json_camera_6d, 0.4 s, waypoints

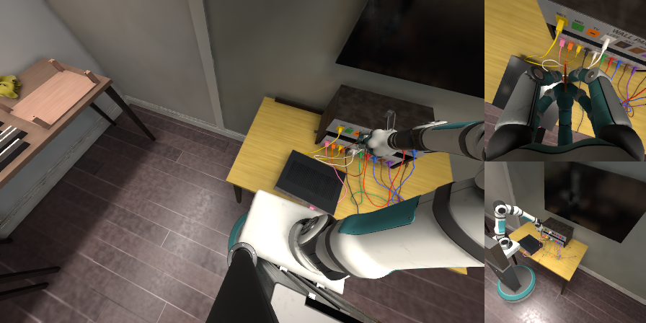R 510 -70 683, 2 -2 100, 56 83 1, 16, tips 0 -22 147, 21 -7 147, 4 3 141, 12 -17 93, -4 -3 141. Base. Camera 1637, 0 -42 -91
{"arm": {"position": [0.510, -0.070, 0.683], "rotation": [0.826, -0.563, -0.024, 0.563, 0.826, 0.005], "gripper": 0.016, "thumb": [0.000, -0.022, 0.147], "index": [0.021, -0.007, 0.147], "middle": [0.004, 0.003, 0.141], "ring": [0.012, -0.017, 0.093], "little": [-0.004, -0.003, 0.141]}, "base": [0.000, 0.000, 0.000]}

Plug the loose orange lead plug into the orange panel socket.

{"arm": {"position": [0.507, 0.015, 0.632], "rotation": [0.867, -0.494, -0.057, 0.494, 0.869, -0.018], "gripper": 0.015, "thumb": [0.000, -0.022, 0.147], "index": [0.021, -0.006, 0.147], "middle": [-0.003, -0.003, 0.136], "ring": [0.012, -0.017, 0.094], "little": [0.002, 0.001, 0.136]}, "base": [0.000, 0.000, 0.000]}
